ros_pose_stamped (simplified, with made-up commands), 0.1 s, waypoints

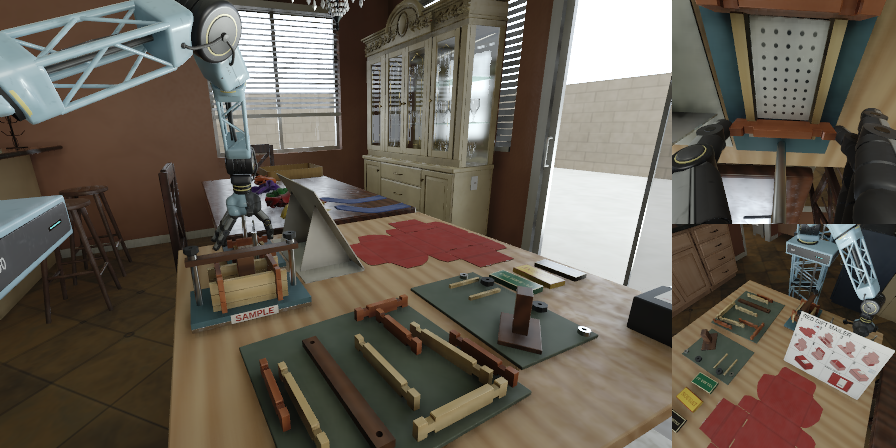R 556 595 61, 0 19 -98, -100 1 0, 135, tips 0 -82 177, 30 107 171, 0 77 178, -30 107 171. Base. Camera 411 -574 439, 37 88 -29, 92 -40 -4
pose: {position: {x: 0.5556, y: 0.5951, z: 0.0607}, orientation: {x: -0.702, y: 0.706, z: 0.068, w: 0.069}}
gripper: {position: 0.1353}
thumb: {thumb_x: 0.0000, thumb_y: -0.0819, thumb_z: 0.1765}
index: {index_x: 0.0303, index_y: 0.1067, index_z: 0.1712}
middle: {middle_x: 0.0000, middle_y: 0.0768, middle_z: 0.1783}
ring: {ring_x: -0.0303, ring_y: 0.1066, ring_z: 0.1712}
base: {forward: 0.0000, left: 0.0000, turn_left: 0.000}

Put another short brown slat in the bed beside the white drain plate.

pose: {position: {x: 0.5555, y: 0.5976, z: 0.0557}, orientation: {x: -0.705, y: 0.708, z: 0.021, w: 0.027}}
gripper: {position: 0.1213}
thumb: {thumb_x: 0.0000, thumb_y: -0.0748, thumb_z: 0.1783}
index: {index_x: 0.0303, index_y: 0.1084, index_z: 0.1707}
middle: {middle_x: 0.0000, middle_y: 0.0664, middle_z: 0.1807}
ring: {ring_x: -0.0303, ring_y: 0.1084, ring_z: 0.1707}
base: {forward: 0.0002, left: 0.0000, turn_left: 0.000}
